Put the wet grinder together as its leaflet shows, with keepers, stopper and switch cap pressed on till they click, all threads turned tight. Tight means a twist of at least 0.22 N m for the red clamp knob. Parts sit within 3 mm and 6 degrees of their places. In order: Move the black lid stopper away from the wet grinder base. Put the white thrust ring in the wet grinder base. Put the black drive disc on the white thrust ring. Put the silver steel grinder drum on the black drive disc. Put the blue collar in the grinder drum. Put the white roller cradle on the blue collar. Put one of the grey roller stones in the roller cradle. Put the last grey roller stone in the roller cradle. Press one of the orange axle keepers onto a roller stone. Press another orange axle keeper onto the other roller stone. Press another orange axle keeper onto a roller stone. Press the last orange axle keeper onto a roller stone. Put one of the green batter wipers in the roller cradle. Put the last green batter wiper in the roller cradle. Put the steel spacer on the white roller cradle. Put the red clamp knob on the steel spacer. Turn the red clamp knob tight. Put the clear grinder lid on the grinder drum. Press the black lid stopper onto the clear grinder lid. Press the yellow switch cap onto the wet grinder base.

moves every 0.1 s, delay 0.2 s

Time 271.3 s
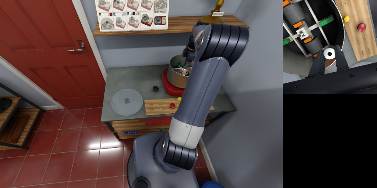C556 R576625395500600499505499400022e553546320

R511506517501486500500
R510509514501488500500
R510517514501489501500
R510523514500489501500
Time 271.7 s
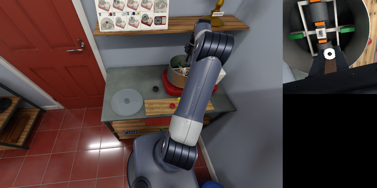C556 R582628405500600499530499405022e556555327

R506521508500493500500
R501515502
R499507499
hold
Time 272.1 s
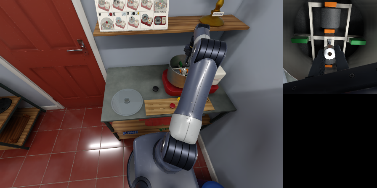C556 R585637410499600499542500409022e559561332

R500499499
hold
hold
R499499498500499499500
R498500498
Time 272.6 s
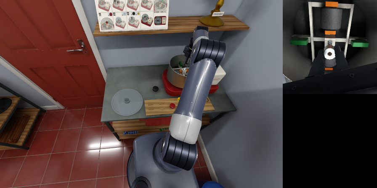C556 R585638410499600500542500409022e559561332

R499501499
R500503499
R500504499
R500504498
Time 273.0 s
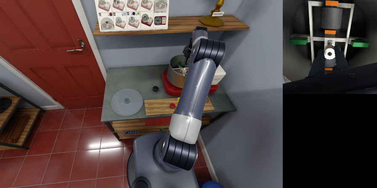C556 R585639410500600499543499410022e558561333

R500504499
R500504499
R500504499
R500505498
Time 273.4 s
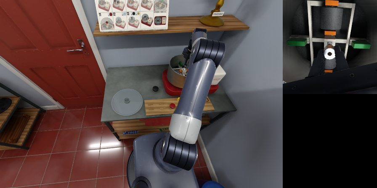C556 R585641410500600500543499410022e558562333

R500505499
R500504499
R500504499
R500504499
